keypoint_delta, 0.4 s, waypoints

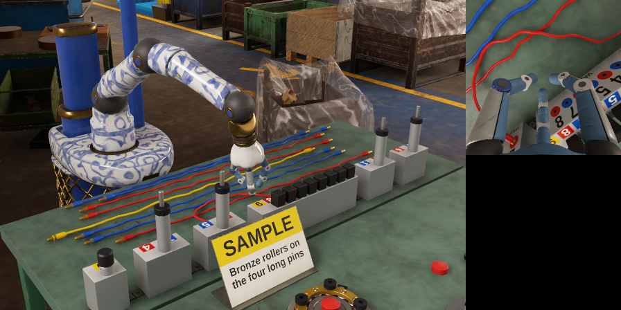R 46 681 1333, 13 97 22, 86 0 -51, 23, tips 0 -20 147, 17 10 146, -17 10 147. Base. Camera 764, 0 40 91, 100 1 0

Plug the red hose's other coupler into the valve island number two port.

R509502502490501501501501504t500499500i500500500m500500500 B500500500
